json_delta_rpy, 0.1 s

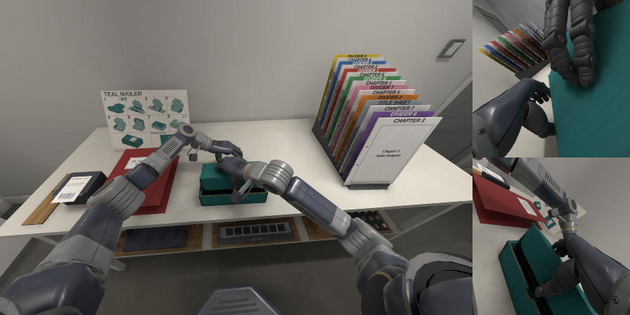R 480 -3 906, 26 22 -94, 73 59 34, 91, tips 17 -4 125, 20 104 124, 4 100 125, -12 96 122, -28 96 106. L 608 -28 853, 0 -34 -94, 2 94 -34, 56, tips 15 -11 124, 21 -82 125, 4 -82 125, -12 -83 122, -27 -85 109. Base. Head -5 44. Camera 115 -8 1372, 71 -6 -70, -8 -100 0

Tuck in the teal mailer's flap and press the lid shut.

{"right": {"position": {"x": -5.3, "y": 0.0, "z": -2.9}, "rotation": {"roll": -1.9, "pitch": 2.4, "yaw": 0.3}, "grip": 0.76, "thumb": {"thumb_x": -0.7, "thumb_y": -1.4, "thumb_z": -0.7}}, "left": {"position": {"x": 0.3, "y": 0.2, "z": -0.2}}}
